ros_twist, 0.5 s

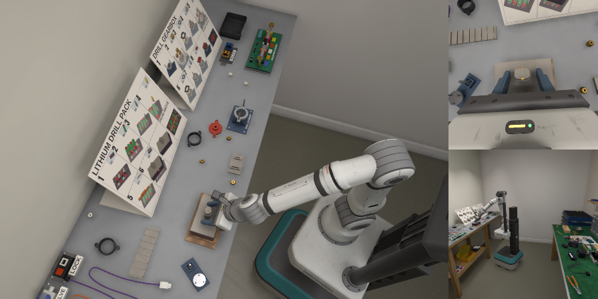R 461 313 79, 59 19 -79, 31 -95 1, 55. Camera 248 608 1187, 25 -42 -88, -81 -58 5

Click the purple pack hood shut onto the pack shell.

twist: {linear: {x: -0.012, y: -0.004, z: 0.023}, angular: {x: 0.00, y: 0.00, z: 0.00}}
gripper: {position: 0.055}
